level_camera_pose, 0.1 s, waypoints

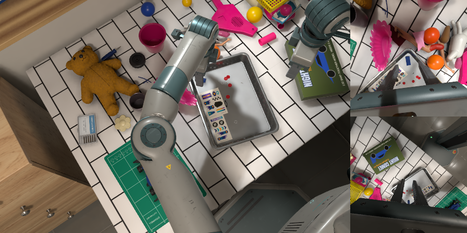R 267 849 418, 0 100 0, -46 0 -89, 27. L 18 1035 505, 0 100 0, 29 0 96, 69. Camera 1099, -7 94 32, 100 7 0
R567712355500600500454500411027 L505759376500600500529500596069

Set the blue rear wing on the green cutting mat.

R567712354500600500454500411027
